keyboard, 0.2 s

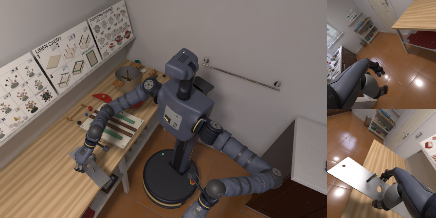R -339 1042 491, 1 100 0, -65 1 -76, 62, tips 16 8 125, 24 84 125, 7 85 125, -10 43 56, -22 42 51. L 169 966 221, 0 100 0, 71 0 70, 33, tips 14 -23 124, 23 -70 125, 6 -71 125, -10 -40 66, -22 -39 60. Base. Camera 2090, 5 75 66, 100 -7 0

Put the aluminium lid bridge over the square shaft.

R> x15 B 0 0 -1.7
